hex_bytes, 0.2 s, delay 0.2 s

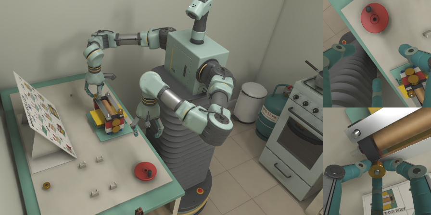R -253 875 1136, -1 100 1, -45 1 -89, 21, tips 0 -19 146, 16 10 146, -16 9 146. L 14 793 819, 0 100 0, -87 0 -50, 78, tips 0 47 146, 40 -24 147, -41 -23 147. Base. Camera 1847, 6 63 77, 100 -9 0

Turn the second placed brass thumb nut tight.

80280280C7FC7FE576D278007BA80E84382B80F7BA83580F800800800800800800729800800800800800800800800800800800800
